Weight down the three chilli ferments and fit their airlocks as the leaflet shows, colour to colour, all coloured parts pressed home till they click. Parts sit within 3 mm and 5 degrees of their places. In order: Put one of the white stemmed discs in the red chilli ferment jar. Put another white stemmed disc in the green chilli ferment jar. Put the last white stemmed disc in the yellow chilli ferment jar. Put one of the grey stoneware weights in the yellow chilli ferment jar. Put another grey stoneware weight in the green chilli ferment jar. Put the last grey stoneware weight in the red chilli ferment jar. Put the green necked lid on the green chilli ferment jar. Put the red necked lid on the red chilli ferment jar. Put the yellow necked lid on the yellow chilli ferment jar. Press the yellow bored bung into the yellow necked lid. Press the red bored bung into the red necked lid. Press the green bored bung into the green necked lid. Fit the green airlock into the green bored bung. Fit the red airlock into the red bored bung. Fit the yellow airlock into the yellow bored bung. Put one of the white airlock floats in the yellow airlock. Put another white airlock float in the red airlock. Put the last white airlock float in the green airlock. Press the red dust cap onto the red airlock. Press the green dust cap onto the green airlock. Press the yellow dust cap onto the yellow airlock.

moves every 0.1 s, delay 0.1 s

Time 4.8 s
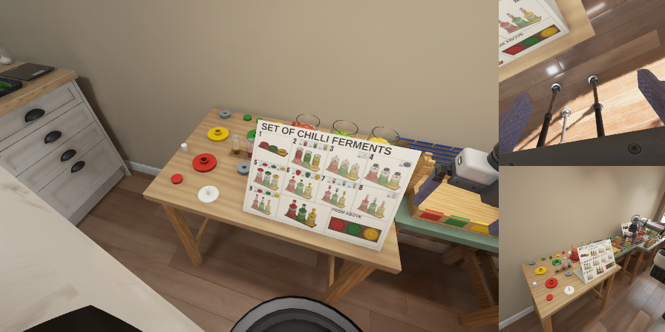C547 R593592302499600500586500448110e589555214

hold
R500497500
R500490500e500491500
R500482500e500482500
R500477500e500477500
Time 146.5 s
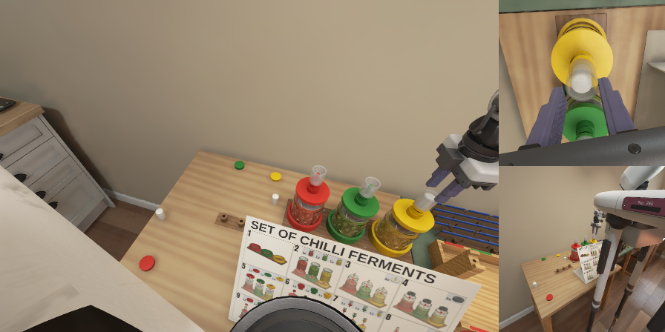C547 R606605325500600500487500401034e592552236

R459491498
R446493498
R438496498e497493501
R435498499e502503507
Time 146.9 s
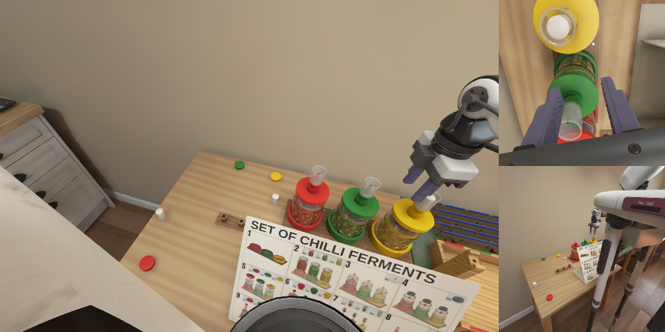C547 R588602324500600501487501401040e591548233

R433499500e502502513
R433501500e499495519
R433503500e500497524
R433504501e502506534
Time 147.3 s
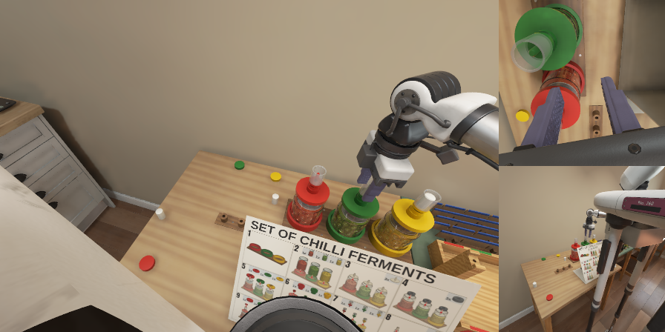C547 R560602324501600500487501401040e591547238

R433507502e500503539
R434508503e495498545
R434509504e495506553
R434511505500499500500e490505559
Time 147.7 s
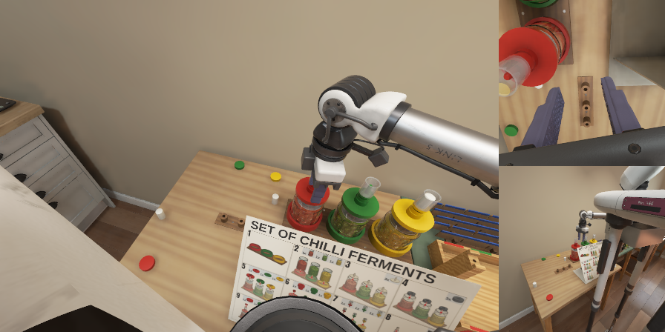C547 R532604325501600500487500401040e591547253

R435514506e483499560
R436516506e479508564
R436518508e474512566
R437521509500499501500
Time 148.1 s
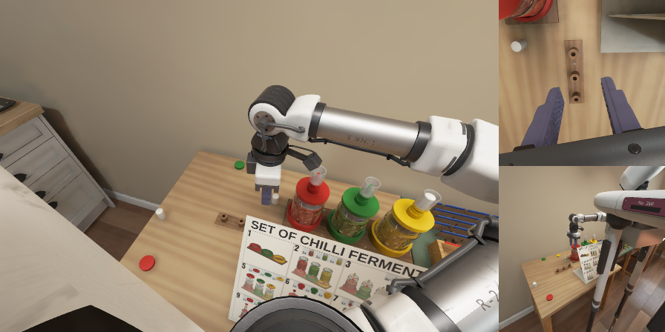C547 R505610327501600500488500401040e585549279

R438522510
R439523511
R440525512
R441528513
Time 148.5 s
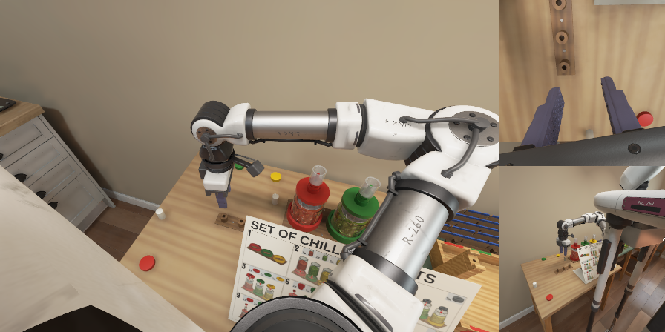C547 R479620332501600500489500401040e568551305

R442529514501499501500
R443530514
R444532515
R445534516
